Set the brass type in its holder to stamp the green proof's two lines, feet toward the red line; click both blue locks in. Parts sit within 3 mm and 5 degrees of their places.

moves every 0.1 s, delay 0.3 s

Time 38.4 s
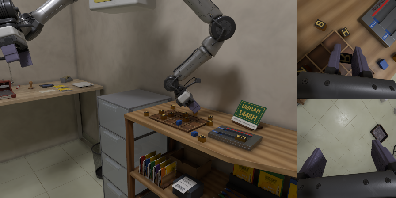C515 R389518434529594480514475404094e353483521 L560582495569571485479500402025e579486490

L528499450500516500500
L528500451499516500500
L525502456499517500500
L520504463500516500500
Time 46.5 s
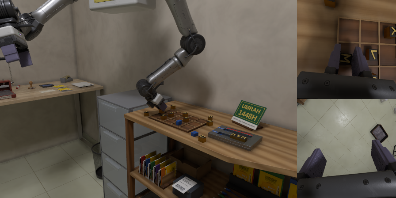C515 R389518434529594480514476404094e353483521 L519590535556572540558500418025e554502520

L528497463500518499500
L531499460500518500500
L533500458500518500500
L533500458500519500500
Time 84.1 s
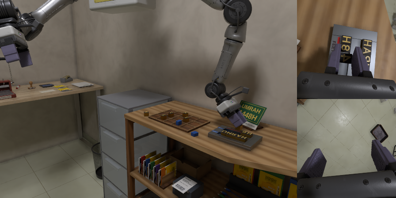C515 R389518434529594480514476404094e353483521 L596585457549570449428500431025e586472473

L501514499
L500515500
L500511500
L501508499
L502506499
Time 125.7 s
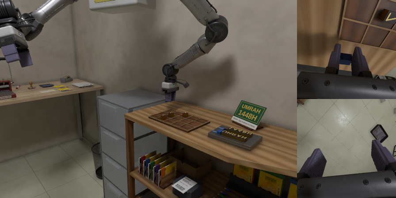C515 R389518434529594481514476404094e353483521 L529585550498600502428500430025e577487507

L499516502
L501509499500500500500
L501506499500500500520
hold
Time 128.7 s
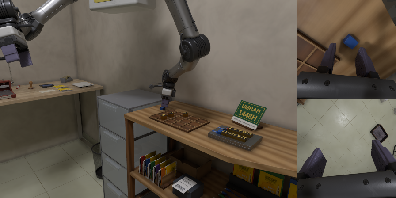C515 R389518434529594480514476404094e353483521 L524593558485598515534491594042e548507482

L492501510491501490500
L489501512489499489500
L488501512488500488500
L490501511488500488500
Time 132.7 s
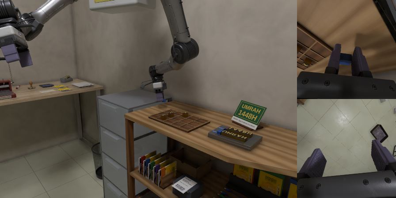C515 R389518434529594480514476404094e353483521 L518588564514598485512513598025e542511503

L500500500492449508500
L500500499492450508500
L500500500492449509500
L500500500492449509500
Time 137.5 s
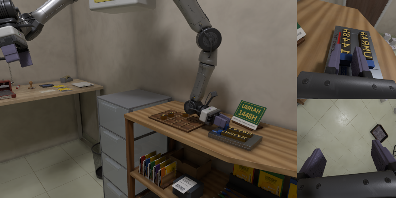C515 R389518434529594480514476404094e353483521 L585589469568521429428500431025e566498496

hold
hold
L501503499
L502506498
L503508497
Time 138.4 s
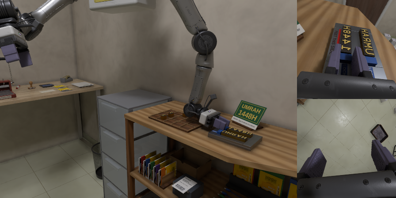C515 R389518434529594480514476404094e353483521 L585591469568519429428500431025e561501497

hold
hold
hold
R500500500
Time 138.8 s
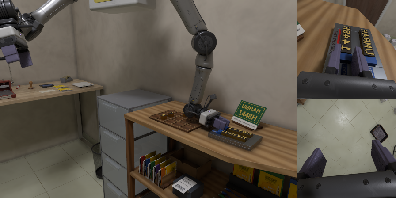C515 R389519434529594481514476404094e353483521 L585591469568518429428500431025e561502497

L501500500501500501500
L501501499
L501501499502499502500
L501499499
hold
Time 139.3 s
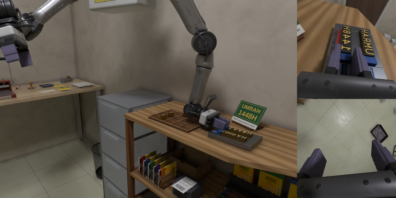C515 R389518434529594480514476404094e353483521 L585591469568519429428500431025e561501497

L501498499500500500500
hold
hold
L501498499500500500518
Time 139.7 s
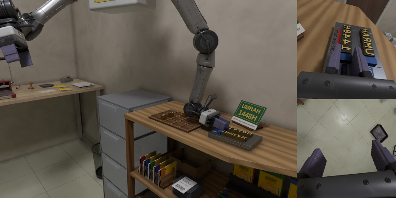C515 R389519434529594481514476404094e353483521 L585591469568521430428500431025e563500496

hold
hold
hold
hold
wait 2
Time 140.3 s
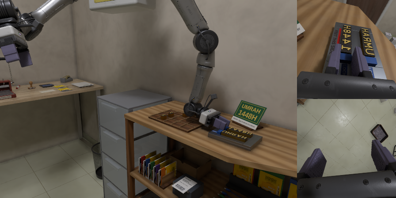C515 R389518434529594480514476404094e353483521 L585591468568521430428500431027e563500496

L499501501
hold
hold
hold
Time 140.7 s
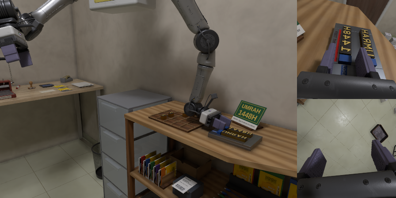C515 R389518434529594480514476404094e353483521 L586591468568521430428500431043e563500496

L500492500500500500540
L500484500500500500540
L501481497503500503540
L499480495507500507540
L498474492510500510540
L498467491512500511500
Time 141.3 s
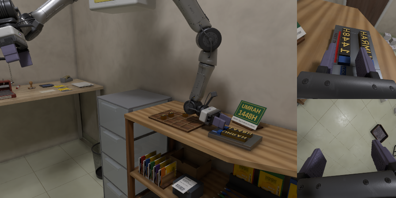C515 R389518434529594480514476404094e353483521 L585587468568521430428500431045e567497495

L497465490513500512500
L496467491512501512500
L496474493510501511500
L498482495508500508500
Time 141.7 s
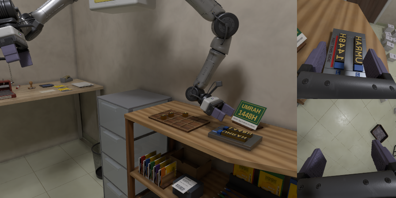C515 R389519434529594480514476404094e353483521 L585576466564539434428500430081e583481487

L499491497505500504500
hold
L500500500
hold
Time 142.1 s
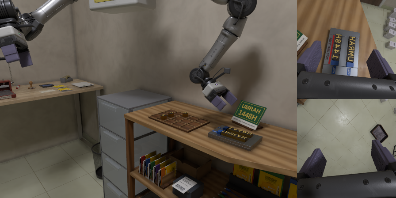C515 R389519434529594480514475404094e353483521 L583565463556559442428500431094e591464476

hold
hold
hold
hold
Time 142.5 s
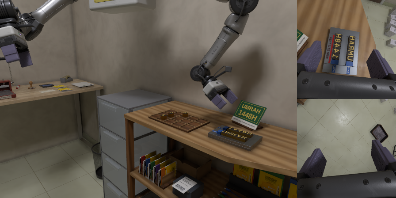C515 R389518434529594480514476404094e353483521 L583564462555560443428500431094e592463475

hold
hold
hold
hold
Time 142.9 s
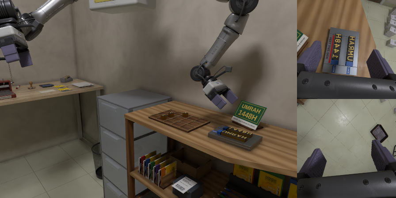C515 R389518434529594480514476404094e353483521 L583564462555560443428500431094e592463475

hold
hold
hold
hold
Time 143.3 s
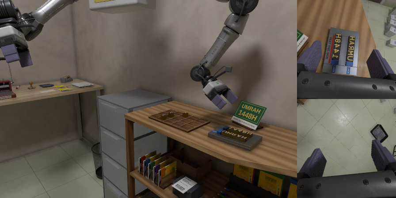C515 R389518434529594480514476404094e353483521 L583564462555560443428500431094e592463475

done
